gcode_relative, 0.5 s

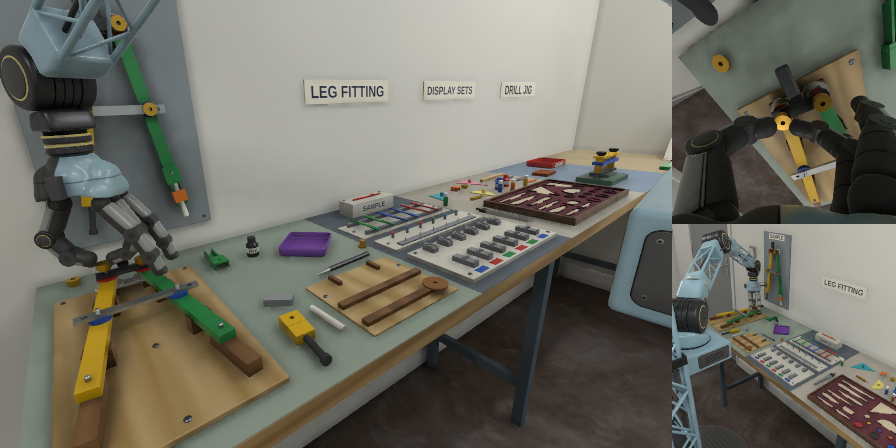R 785 472 67, -2 -1 -100, -57 -82 1, 14, tips 0 -21 158, 30 96 176, 0 17 160, -30 95 177. Camera 140 532 297, 71 -63 -33, -67 -74 -4

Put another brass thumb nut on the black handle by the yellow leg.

G91 G1 X-0.5 Y0.1 Z-2.5 A0.0 B0.0 C1.7 S12.2
M100 (thumb) 0.0 -4.8 1.9
M100 (middle) 0.0 7.4 3.1
